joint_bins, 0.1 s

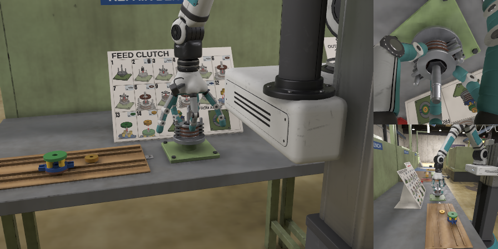R joints -26 36 113 0 31 24, 496 209 88, 0 0 -100, 100 3 0, 50, tips 0 -32 146, 89 -29 145, 20 27 146, -20 27 147, -89 -29 145. Torso joints 755. Base. Camera -495 430 406, 93 -20 -30, -22 -98 -1

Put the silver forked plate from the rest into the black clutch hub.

128 128 128 128 128 128 56 128 125 129 128 128 128 130 131 129 127 131 128 128 128 128 128 128 128 128
